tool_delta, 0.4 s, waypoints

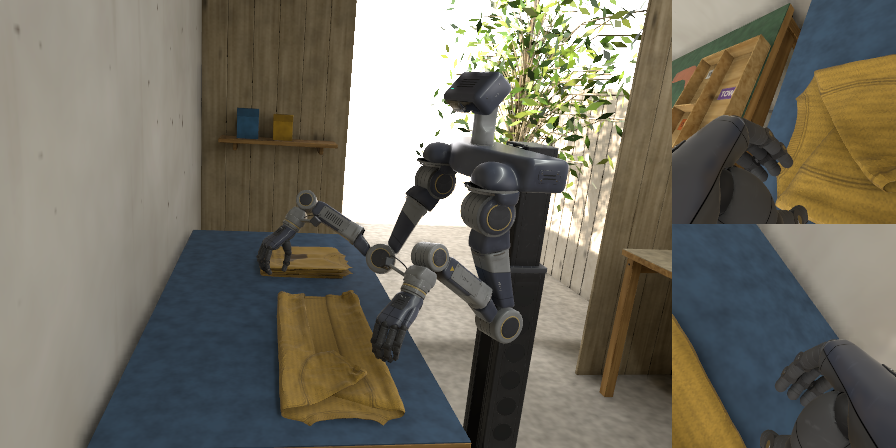R -152 579 1626, 1 100 0, -83 1 -56, 39, tips 15 20 124, 21 74 125, 4 74 125, -12 74 122, -28 76 109. L 157 579 1121, 0 100 0, 67 0 74, 38, tips 15 -20 124, 21 -73 125, 4 -74 125, -12 -74 121, -27 -76 109. Base. Camera 1494, 2 25 97, 100 -7 0

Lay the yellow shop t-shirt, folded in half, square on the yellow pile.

R493529498500500489501t500500500i500500500m500500500r500500500l500500500 L486491498500500486501t500500500i500499500r500500500l500500500 B500500500
